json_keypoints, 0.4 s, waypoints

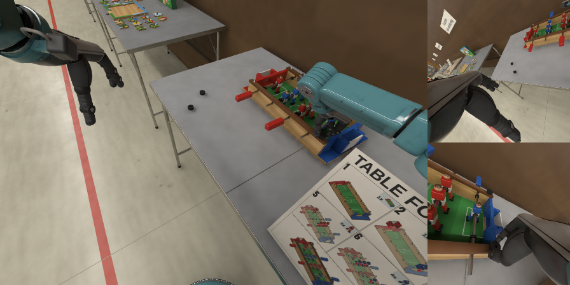R 597 -311 98, 0 0 -100, 1 -100 0, 10, tips 15 28 124, 16 62 125, 7 45 62. L 448 245 319, -3 0 -100, -100 0 3, 96, tips 15 12 123, 21 -106 124, 4 -106 125. Base. Camera 161 6 556, 63 5 -77, 8 -100 0
{"right": {"points": [596.6, -311.4, 217.9, 597.0, -296.4, 97.9, 597.2, -326.5, 97.9], "thumb": [14.8, 28.2, 124.0], "index": [15.6, 61.6, 124.7], "middle": [6.7, 45.1, 62.3]}, "left": {"points": [450.9, 244.6, 438.6, 389.9, 244.7, 320.1, 505.8, 244.6, 317.1], "thumb": [15.2, 12.0, 123.1], "index": [21.2, -105.7, 124.2], "middle": [4.1, -106.2, 125.3]}, "base": [0.0, 0.0, 0.000]}

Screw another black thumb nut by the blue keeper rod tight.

{"right": {"points": [595.3, -310.7, 217.9, 598.2, -302.0, 97.8, 593.4, -321.4, 98.0], "thumb": [17.6, 55.6, 114.0], "index": [20.4, 37.3, 114.2]}, "left": {"points": [450.6, 244.5, 438.7, 389.6, 244.5, 320.2, 505.6, 244.5, 317.2]}}
